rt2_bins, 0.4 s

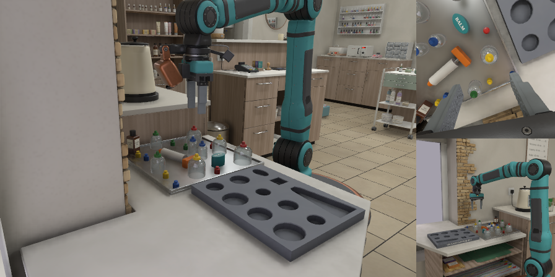R 599 242 925, 0 -1 -100, 0 100 -1, 65. Camera 902 1016 1096, -38 -87 -30, -92 40 2

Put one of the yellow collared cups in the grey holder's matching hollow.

0 128 130 122 128 128 128 105
